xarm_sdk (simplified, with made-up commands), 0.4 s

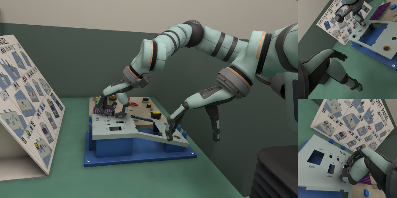R 671 -128 60, 0 0 -100, 95 -31 0, 9, tips 14 24 90, 15 55 92, 6 36 62. L 504 57 97, 4 0 -100, -100 7 -4, 81, tips 13 10 103, 17 -88 105, 3 -88 105. Base. Camera 661 447 294, -15 -94 -29, -99 13 7
right.set_servo_cartesian([670.6, -127.8, 59.8, 179.9, -0.3, 71.8])
right.set_gripper_position(98)
right.move_thumb(14.3, 23.8, 90.4)
right.move_index(14.8, 55.1, 91.8)
right.move_middle(5.5, 36.3, 62.0)
left.set_servo_cartesian([503.6, 57.1, 96.7, -177.8, 0.1, -94.3])
left.set_gripper_position(850)
left.move_thumb(12.8, 9.6, 103.2)
left.move_index(17.2, -88.1, 104.6)
left.move_middle(3.2, -88.2, 105.0)
base.move(0.0, 0.0, 0.0)

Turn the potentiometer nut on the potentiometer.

right.set_servo_cartesian([672.2, -126.9, 59.2, 180.1, -0.3, 106.6])
right.set_gripper_position(102)
right.move_thumb(14.4, 23.7, 90.5)
right.move_index(15.3, 55.3, 91.9)
right.move_middle(5.5, 36.6, 61.6)
left.set_servo_cartesian([503.6, 56.8, 96.7, -177.8, 0.0, -94.3])
left.move_thumb(12.6, 10.4, 103.1)
left.move_index(17.3, -88.1, 104.6)
left.move_middle(3.3, -88.3, 104.9)
